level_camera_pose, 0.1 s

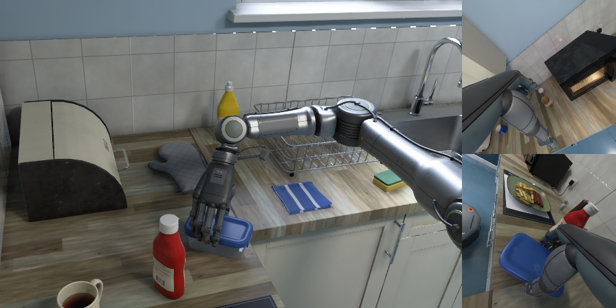R 22 781 951, 0 100 0, -27 0 -96, 92, tips 18 2 148, 25 112 150, 5 112 149, -14 112 145, -32 109 129. L 479 322 -265, 0 100 0, 95 0 32, 114, tips 18 13 147, 25 -124 148, 5 -124 149, -15 -125 145, -33 -123 122. Camera 1757, 3 51 86, 100 -7 0
R505695488500600500473500404092t500500500i500500500m500500500r500500500l500500500 L620580184500600500595500532114t500500500i500500500m500500500r500500500l500500500

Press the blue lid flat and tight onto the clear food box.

R506698488500600501473501404077t500529499i500485501m500490500r500496500 L620581184
